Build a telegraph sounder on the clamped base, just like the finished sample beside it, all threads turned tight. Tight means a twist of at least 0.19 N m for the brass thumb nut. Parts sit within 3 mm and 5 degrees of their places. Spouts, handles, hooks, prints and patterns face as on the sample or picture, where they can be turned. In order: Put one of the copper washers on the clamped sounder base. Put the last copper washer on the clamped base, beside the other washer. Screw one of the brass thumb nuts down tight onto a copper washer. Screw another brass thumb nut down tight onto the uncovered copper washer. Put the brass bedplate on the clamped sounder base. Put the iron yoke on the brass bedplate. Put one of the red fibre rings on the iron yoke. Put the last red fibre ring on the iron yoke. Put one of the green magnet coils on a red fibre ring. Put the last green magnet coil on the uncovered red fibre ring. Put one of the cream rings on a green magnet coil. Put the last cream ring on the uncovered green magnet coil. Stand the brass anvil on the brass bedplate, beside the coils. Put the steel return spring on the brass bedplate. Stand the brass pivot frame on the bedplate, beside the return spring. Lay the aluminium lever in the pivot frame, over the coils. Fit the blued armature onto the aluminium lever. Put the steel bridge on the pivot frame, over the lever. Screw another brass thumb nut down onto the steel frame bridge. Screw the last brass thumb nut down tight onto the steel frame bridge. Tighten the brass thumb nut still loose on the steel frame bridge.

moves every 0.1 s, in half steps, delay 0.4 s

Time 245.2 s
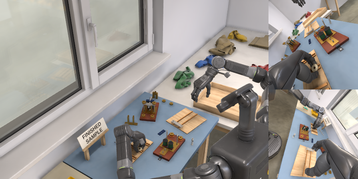C533 R588745600500600500411500455069t515505625i524588625m506589625r490540566l478539559e679715592 L496787543501600503441503419020t516472624i523436625m507437625r490460561l479461555e487760451

L501482497
L501468497
L506458499r499499499l500499499
L524448502499504498500
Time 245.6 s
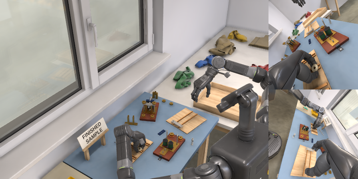C533 R588745600500600500411500455069t515505625i524588625m506589625r490540566l478539559e679715592 L496787543501600503441503419020t515472624i523436626m507437626r491460558l479460553e487760451

L547442505499510498500
L570446508500514500500r500499499l500499499e498478529
L587452509500518500500
L594454509500520500500
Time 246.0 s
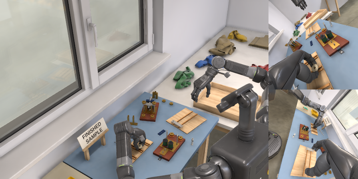C533 R588745600500600500411500455069t515505625i524588625m506589625r490540566l478539559e679715592 L498779543502600503440503420020t515472624i523436626m507437626r490459557l478459551e487757452

L594456509502520499500
L587464509502518499500
L579478507499516498500
L556506504499512498500
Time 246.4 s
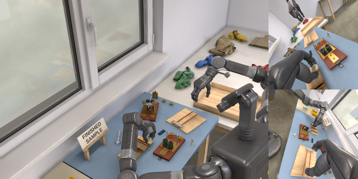C533 R588745600500600500411500455069t515505625i524588625m506589625r490540566l478539559e679715592 L515769546502600502431503428020t515472624i523436626m507437626r490458556l478458551e487753460

L531532500500506500500
L511538498
L501524497
L498510497
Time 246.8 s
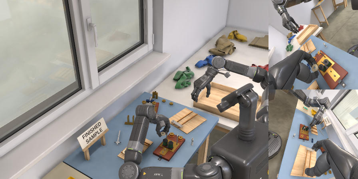C533 R588745600500600500411500455069t515505625i524588625m506589625r490540566l478539559e679715591 L531766548503600502423503437020t515472624i523436626m507437626r490458556l478458551e489752468

Lt499490498i500505498r500499500
hold
hold
hold
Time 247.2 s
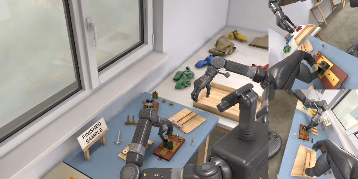C533 R588745600500600500411500455069t515505625i524588625m506589625r490540566l478539559e679715592 L532771548502600502423503437020t515472624i523436626m507437626r490458556l478458551e490756467

hold
hold
hold
hold
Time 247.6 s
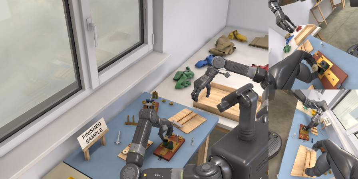C533 R588745600500600500411500455069t515505625i524588625m506589625r490540566l478539559e679715592 L532771548502600502423503437020t514472624i524437625m507437626r490457556l478458551e490756467

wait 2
L499504498500502500500
L499510498
L499514498t502490497
L499516498
L501516497
L501512497
L501506497
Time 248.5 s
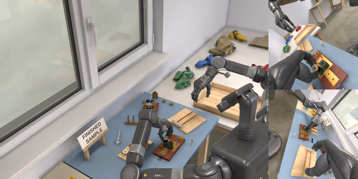C533 R588745600500600500411500455069t515505625i524588625m506589625r490540566l478539559e679715592 L532773548502600502422503438020t514472624i524437625m507437626r490457556l478458551e490757467

hold
hold
hold
Lt500495499i499502499m500502499
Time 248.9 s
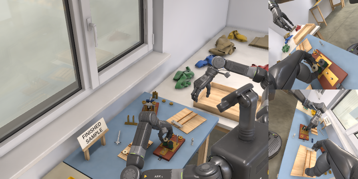C533 R588745600500600500411500455069t515505625i524588625m506589625r490540566l478539559e679715592 L532776548502600502422503437020t515472624i524436625m507437626r490457556l478458551e490758466

Lt500499500i500500501m500501500
Lt500501500i500499500m500499500
Lt500501500i500499500m500498500
Lt500502500i500498500m500498500
Lt500502500i500497500m500497500
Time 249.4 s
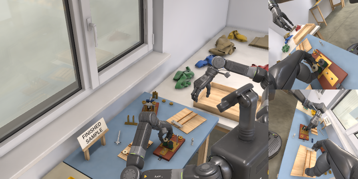C533 R588745600500600500411500455069t515505625i524588625m506589625r490540566l478539559e679715592 L532776548502600502422503437021t515472624i524436625m507437626r490457556l478458551e490758466

Lt500506500i500494500m500492500r500502503l500502503
Lt500504500i500494500r500503504
Lr500502506l501502506
Ll501500504
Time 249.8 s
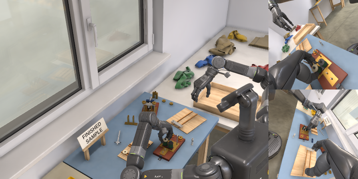C533 R588745600500600500411500455069t515505625i524588625m506589625r490540566l478539559e679715592 L532776548502600502422503437026t515475624i524434625m507435626r490457556l478458551e490758466

Ll500500502
Lr500500502l500500502
Lr500500502
Lr500500502
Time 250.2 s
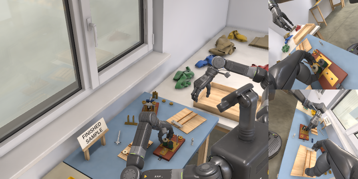C533 R588745600500600500411500455069t515505625i524588625m506589625r490540566l478539559e679715592 L532776548502600502422503437037t515479624i524427625m507427626r490460562l479460556e490758466

Lr500500502l500500501
L498494497
L498486497l501500501
L501472497
L501458497
L488448495500498500500
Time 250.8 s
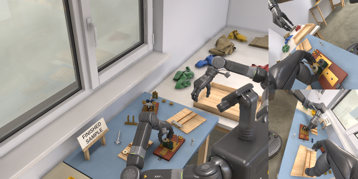C533 R588745600500600500411500455069t515505625i524588625m506589625r490540566l478539559e679715592 L532776548502600502422503437037t515479624i524427625m507427626r490460565l478460559e490758466

L465446493502494499500e489466493
L439468487502488499500
L415500483500484500500
L403526478500482500500
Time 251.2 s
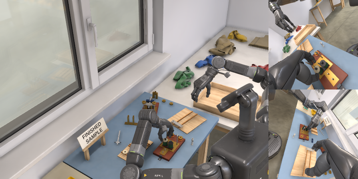C533 R588745600500600500411500455069t515505625i524588625m506589625r490540566l478539559e679715591 L532769548502600502422503437037t515479624i524427625m507427626r490460566l479460559e489754468

L402534479500480500500
L400534480500480500500
L403534481500482500500
L403532481500482500500
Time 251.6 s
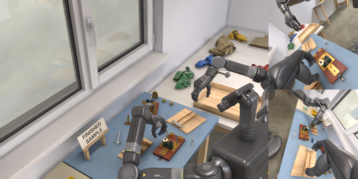C533 R588745600500600500411500455069t515505625i524588625m506589625r490540566l478539559e679715591 L518765546503600502428503431037t515479624i524427625m507427626r490460566l479460559e487752460

L408532482500482500500
L415528483501482502500
L429524486501486502500
L447516489499490503500
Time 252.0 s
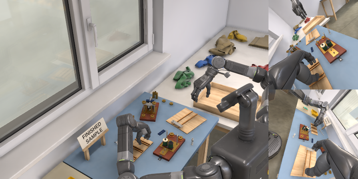C533 R588745600500600500411500455069t515505625i524588625m506589625r490540566l478539559e679715591 L497773542503600503438504421037t515479624i524427625m507427626r490460566l479460559e486754452

L468510493498494501500
L484504496500496500500
hold
hold
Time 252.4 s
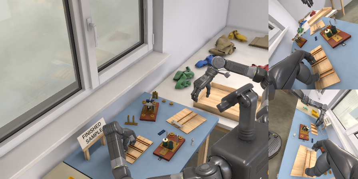C533 R588745600500600500411500455069t515505625i524588625m506589625r490540566l478539559e679715591 L480779539502600503448504415037t515479624i524427625m507427626r490460566l479460559e486755449

hold
hold
hold
hold
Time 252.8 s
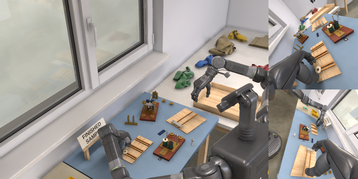C533 R588745600500600500411500455069t515505625i524588625m506589625r490540566l478539559e679715591 L477780538502600503450504414037t515479624i524427625m507427626r490460566l479460559e486755449

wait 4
L502496499
hold
L502498499
hold
hold
L501504497
L501514497501500502500e500500496
L501522497e500504493
L502526499
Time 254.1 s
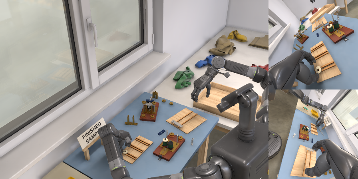C533 R588745600500600500411500455069t515505625i524588625m506589625r490540566l478539559e679715591 L477780539502600503450504414037t515479624i524427625m507427626r490460566l479460559e486755449

L503526498498500501500
L502516499
L502506499
hold
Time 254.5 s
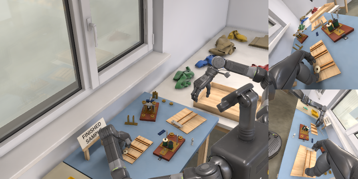C533 R588745600500600500411500455069t515505625i524588625m506589625r490540566l478539559e679715592 L477785538502600503450504414037t515479624i524427625m507427626r490460566l479460559e486756447

hold
Lt500495500i500505500m500506499
hold
Lt500496500i500505500m500506500
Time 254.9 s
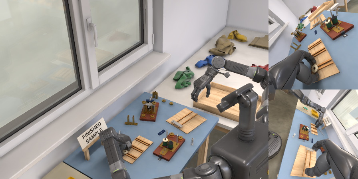C533 R588745600500600500411500455069t515505625i524588625m506589625r490540566l478539559e679715591 L477787538501600503450503413037t515479624i524427625m507427626r490460566l479460559e486757447

Lt500496500i500505500m500505500
Li500505500m500505500
Lt500496500i500505500m500505500
Lt500501500i500505500m499500500
Lt500499500i499501500m500501500
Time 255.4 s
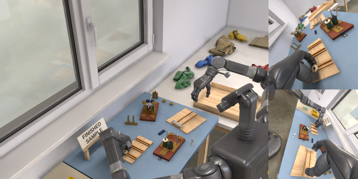C533 R588745600500600500411500455069t515505625i524588625m506589625r490540566l478539559e679715591 L477787538501600503450503413026t515474624i524433625m507434625r490460566l479460559e486757447

Lt500492498i499502499m500504498r500500499
Lt501486496i499504498m500506497r500500497l500500497
Lt501488497m500505498
Lt501490498r500500497
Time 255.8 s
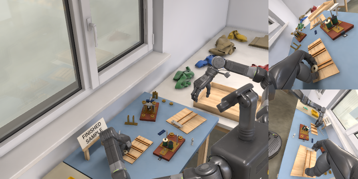C533 R588745600500600500411500455069t515505625i524588625m506589625r490540566l478539559e679715591 L477787538501600503450503413023t515474625i524438626m506436626r490460566l479460559e486757447

Lm499506498r500500497l500500498
Lr500500497l501499498
Lr500500497l501499498
L501494497r500500497l500499498
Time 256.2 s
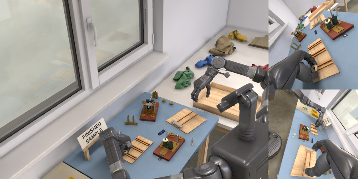C533 R588745600500600500411500455069t515505625i524588625m506589625r490540566l478539559e679715591 L477787538501600503450503413020t515472624i524438625m507436625r490460563l479460557e486757447

L501486497
L502472499r500499498l500500498
L504458500
L523452500502498499500
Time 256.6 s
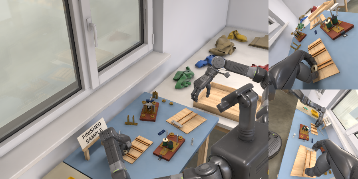C533 R588745600500600500411500455069t515505625i524588625m506589625r490540566l478539559e679715591 L477787538501600502450503413020t515472624i524438625m506437625r490460559l479459554e486757447

L555454502500496500500r499499499l500499499
L584460504500494500500
L603468504500492500500
L611476504500492500500t500490497r500499499
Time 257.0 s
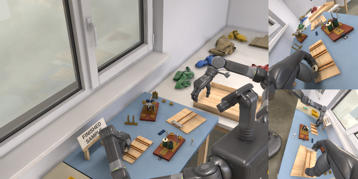C533 R588745600500600500411500455069t515505625i524588625m506589625r490540566l478539559e679715591 L478781539501600503450503413020t515472624i524438625m506437625r491459557l479459552e486755448

L611478506500492500500t500488497i499505499m500506498e498496508
L611478506499492498500t500487497m500507498r500499499e500494519
L611478506501492497500t501486496i499506498m500508497e501496530
L610478505502492499500
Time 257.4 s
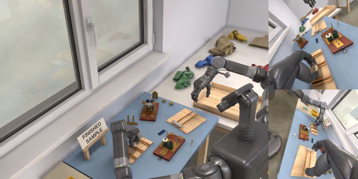C533 R588745600500600500411500455069t515505625i524588625m506589625r490540566l478539559e679715591 L496773540501600503454503411020t515472624i524438625m506437625r490458557l478458551e486754447

L608480506500492500500
L598484505499494498500
L579496504501494497500
L552510502
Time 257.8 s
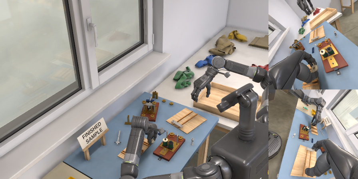C533 R588745600500600500411500455069t515505625i524588625m506589625r490540566l478539559e679715592 L519769541501600503459503409020t515472624i524438625m506437626r490457556l478458551e486753452

L522518498
L505516497500500500500
L498508497
hold
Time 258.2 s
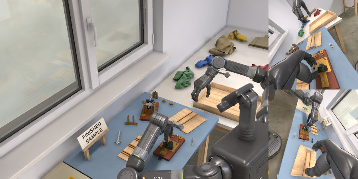C533 R588745600500600500411500455069t515505625i524588625m506589625r490540566l478539559e679715592 L538768543501600503464503407019t515472624i524438625m506437626r490457556l478458551e487754461

hold
hold
hold
L501498497
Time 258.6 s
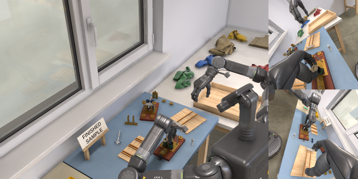C533 R588745600500600500411500455069t515505625i524588625m506589625r490540566l478539559e679715592 L539771543501600503464503407019t515472624i524438625m506437626r490457556l478458551e488755461

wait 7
L498498497
hold
hold
hold
L499504498
L499510498
L501512497
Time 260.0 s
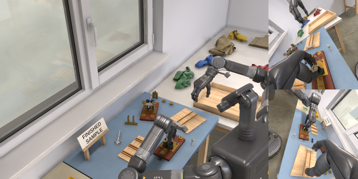C533 R588745600500600500411500455069t515505625i524588625m506589625r490540566l478539559e679715592 L539771543501600503464503407019t515472624i524438625m506437626r490457556l478458551e488755461

L501512497
L501514497
L499512498
L498506497
hold
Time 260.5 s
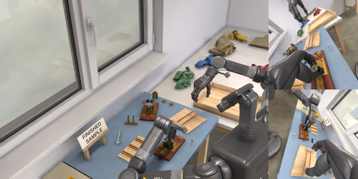C533 R588745600500600500411500455069t515505625i524588625m506589625r490540566l478539559e679715592 L539773543501600503464503407019t515472624i524438625m506437626r490457556l478458551e488756460

hold
hold
Lt500493498i500503499m500504498
Lt499500500i500501500m500501500
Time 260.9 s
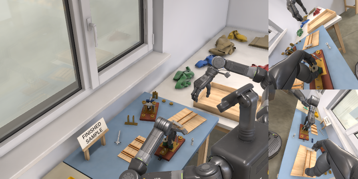C533 R588745600500600500411500455069t515505625i524588625m506589625r490540566l478539559e679715592 L539775543501600503464503407020t516472624i524438625m506437625r490457556l478458551e488757459

Lt500501500i500499500m500499500
Lt500501500i500498500m500498500
Lt500502500i500498500m500498500
Lt500502500i500497500m500497500
Lt500506500i500493500m500493500r500500503l500502502
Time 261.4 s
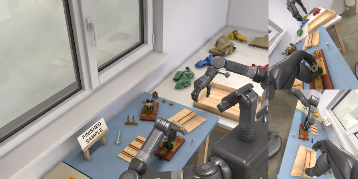C533 R588745600500600500411500455069t515505625i524588625m506589625r490540566l478539559e679715592 L539775543501600503464503407022t515473624i524437625m506436626r490457556l478458551e488757459

Lt500505500r500501504l501503503
Li499495500r500502507l500502505
hold
Lr500500503l501500503
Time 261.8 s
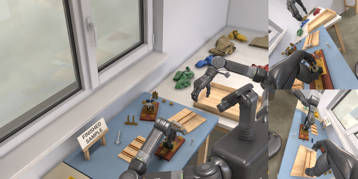C533 R588745600500600500411500455069t515505625i524588625m506589625r490540566l478539559e679715592 L539775543501600503464503407030t515476624i524432625m506431626r490458557l478459552e488757459

Lr500500502l501500502
Lr500500502
Ll500500502
Lr500500502
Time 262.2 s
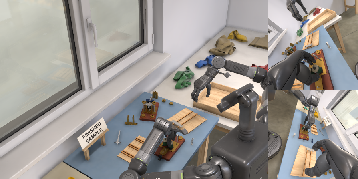C533 R588745600500600500411500455069t515505625i524588625m506589625r490540566l478539559e679715592 L539775543501600503464503407037t515480624i523427625m506427626r490459564l479461558e488757459

L501494497
L501488497
L497478495
L488466491
L471460482500504500500
L451460469500506500500
L433462458498508501500
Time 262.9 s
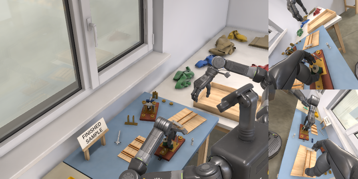C533 R588745600500600500411500455069t515505625i524588625m506589625r490540566l478539559e679715592 L539774543501600503464503407038t515480624i523427625m506427626r490459566l479461559e488756460

L425460452498510501500
L422456451498510501500
L420456452498510501500
L420456452498510501500
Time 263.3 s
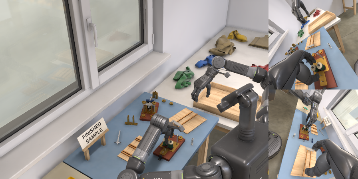C533 R588745600500600500411500455069t515505625i524588625m506589625r490540566l478539559e679715592 L529765537501600503461503408038t515480624i523427625m506427626r490459566l479461559e485752453

L420456452498510501500
L423458453498510501500
L426460453497510499500
L432464456497508499500e499476475
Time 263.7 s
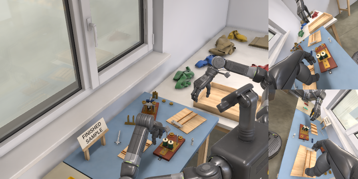C533 R588745600500600500411500455069t515505625i524588625m506589625r490540566l478539559e679715592 L515757528500600502454502411038t515480624i523427625m506427626r490459566l479461559e484747441

L445468465498508501500
L461476474
L476484484
L487492489498502501500
